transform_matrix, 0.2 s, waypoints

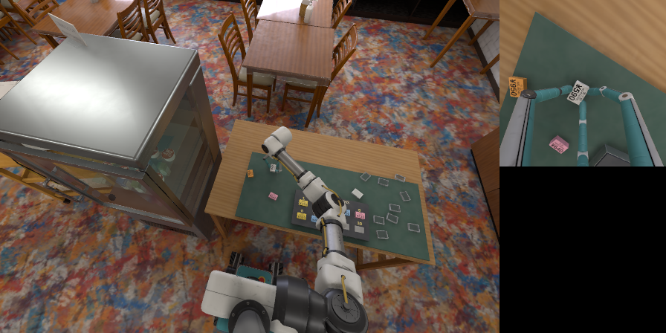R 658 6 38, 0 0 -100, 0 -100 0, 29, tips 0 -30 200, 14 8 200, -14 8 200. Base. Camera 50 11 1128, 47 11 -88, 23 -97 0
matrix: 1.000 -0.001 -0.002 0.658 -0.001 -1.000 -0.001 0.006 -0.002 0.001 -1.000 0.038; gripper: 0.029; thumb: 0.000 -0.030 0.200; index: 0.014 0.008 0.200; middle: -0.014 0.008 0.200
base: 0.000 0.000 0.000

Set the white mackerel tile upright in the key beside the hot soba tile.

matrix: 1.000 -0.001 -0.003 0.654 -0.001 -1.000 -0.001 0.001 -0.003 0.001 -1.000 0.074; gripper: 0.015; thumb: 0.000 -0.021 0.198; index: 0.011 0.002 0.198; middle: -0.010 0.001 0.198
